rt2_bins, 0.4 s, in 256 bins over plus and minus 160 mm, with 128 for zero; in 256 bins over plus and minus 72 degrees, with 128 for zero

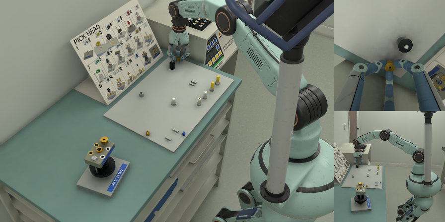R 624 -153 31, -1 0 -100, 97 23 -1, 19, tips 0 -17 146, 15 10 146, -15 9 146. Base. Camera -285 889 1041, 49 -52 -70, -72 -69 1

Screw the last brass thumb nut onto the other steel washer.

0 120 149 160 128 128 137 247 128 128 128 128 128 128 128 128 128 128 128 128
